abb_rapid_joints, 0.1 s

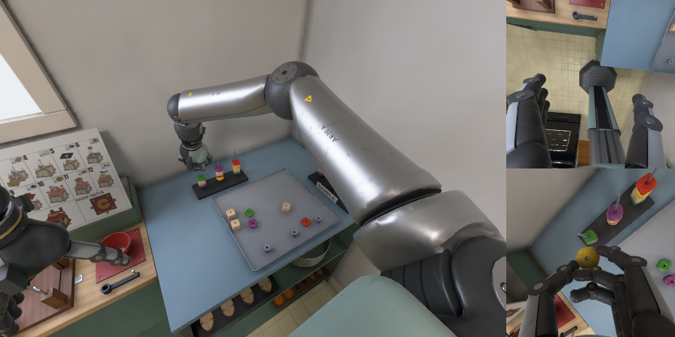R joints 104 16 -125 65 -57 6 -87, 750 -183 198, 35 -8 -93, -61 -78 -17, 0, tips 0 -26 145, 23 17 148, 0 -15 123, -23 -20 110. L joints 138 34 -112 130 -69 34 -85, 390 134 365, 0 0 -100, 0 -100 0, 126, tips 0 76 145, 23 -74 147, 0 -74 147, -23 -74 147. Torso joints 844. Base. Head -32 42. Camera 128 -44 728, 63 -39 -67, -53 -85 0
T_ROB_R: MoveAbsJ [104.1,15.6,-125.3,64.8,-56.8,6.3,-87.4], vmax, fine, tool0;
T_ROB_R: g_MoveTo 0.0;
T_ROB_R: Set_thumb [0.0,-26.5,145.4];
T_ROB_R: Set_index [23.0,16.8,148.3];
T_ROB_R: Set_middle [0.0,-15.0,123.1];
T_ROB_R: Set_ring [-23.0,-20.4,110.0];
T_ROB_L: MoveAbsJ [138.2,34.0,-111.7,130.3,-69.3,34.0,-84.9], vmax, fine, tool0;
T_ROB_L: g_MoveTo 126.1;
T_ROB_L: Set_thumb [0.0,75.7,144.9];
T_ROB_L: Set_index [23.0,-74.0,146.6];
T_ROB_L: Set_middle [0.0,-74.0,146.6];
T_ROB_L: Set_ring [-23.0,-74.0,146.6];
Set_torso [844.2];
Set_base [0.0,0.0,0.0];
Set_head [-31.8,41.7];

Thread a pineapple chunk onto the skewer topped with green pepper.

T_ROB_R: MoveAbsJ [104.1,15.2,-125.4,63.1,-56.0,7.4,-89.1], vmax, fine, tool0;
T_ROB_R: Set_thumb [0.0,-22.3,144.4];
T_ROB_R: Set_index [23.0,10.4,146.5];
T_ROB_R: Set_middle [0.0,-15.2,122.9];
T_ROB_R: Set_ring [-23.0,-20.3,110.3];
